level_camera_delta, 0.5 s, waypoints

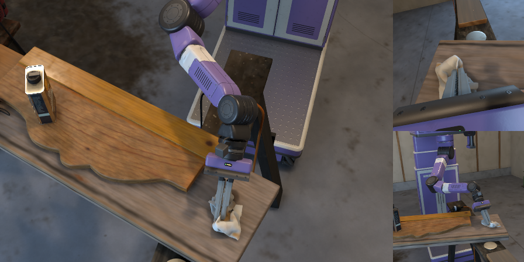R 56 1142 532, -15 67 -72, -98 0 20, 3. Camera 1959, 0 83 56, 100 0 0

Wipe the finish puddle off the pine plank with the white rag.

R576503554501500500502
